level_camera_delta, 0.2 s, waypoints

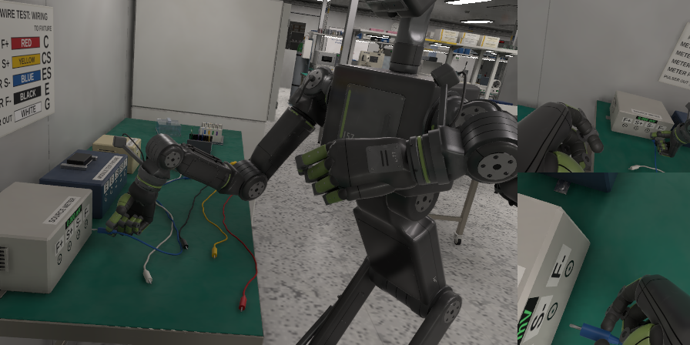R -272 456 836, -40 63 -66, -9 69 72, 1, tips 18 35 106, 19 58 107, 7 45 64, -10 43 56, -22 42 52. L 110 177 576, -35 58 73, 92 8 38, 14, tips 17 -27 107, 18 -67 108, 6 -44 74, -10 -40 66, -21 -39 60. Base. Camera 512, 4 31 95, 99 -13 0

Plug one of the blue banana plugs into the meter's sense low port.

R486508499496505497500t500505498i501497498m500500499r499500500l501500499 L500500500500498500501t500501500i500500500m501500500r500500500l500500501 B500500500
